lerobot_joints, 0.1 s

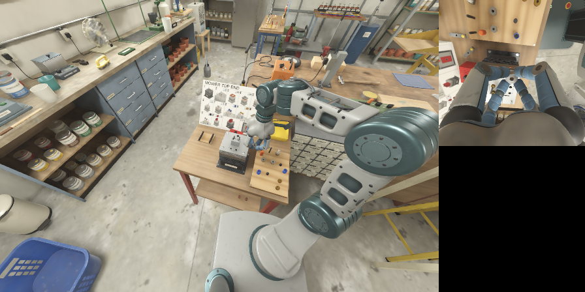R joints 48 -85 4 106 0 69 -95, 439 81 226, 0 0 -100, -68 74 0, 17, tips 0 -18 157, 19 0 157, 0 19 157, -20 0 157. Torso joints 581. Base. Camera 13 175 749, 60 10 -80, 16 -99 0
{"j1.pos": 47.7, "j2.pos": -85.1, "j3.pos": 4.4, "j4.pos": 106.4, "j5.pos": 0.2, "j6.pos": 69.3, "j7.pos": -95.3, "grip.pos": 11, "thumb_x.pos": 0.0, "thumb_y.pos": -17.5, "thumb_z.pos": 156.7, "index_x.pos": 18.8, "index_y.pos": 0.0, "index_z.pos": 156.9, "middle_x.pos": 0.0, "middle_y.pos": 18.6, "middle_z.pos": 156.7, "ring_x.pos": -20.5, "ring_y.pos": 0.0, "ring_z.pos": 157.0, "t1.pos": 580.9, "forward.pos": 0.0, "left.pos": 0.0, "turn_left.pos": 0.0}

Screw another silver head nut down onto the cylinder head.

{"j1.pos": 39.3, "j2.pos": -78.3, "j3.pos": 11.5, "j4.pos": 93.4, "j5.pos": 0.4, "j6.pos": 75.1, "j7.pos": -117.8, "grip.pos": 2, "thumb_x.pos": 0.0, "thumb_y.pos": -7.1, "thumb_z.pos": 151.5, "index_x.pos": 1.6, "index_y.pos": 0.0, "index_z.pos": 147.6, "middle_x.pos": 0.0, "middle_y.pos": 1.8, "middle_z.pos": 147.6, "ring_x.pos": -3.2, "ring_y.pos": 0.0, "ring_z.pos": 148.3, "t1.pos": 580.9, "forward.pos": 0.0, "left.pos": 0.0, "turn_left.pos": 0.0}
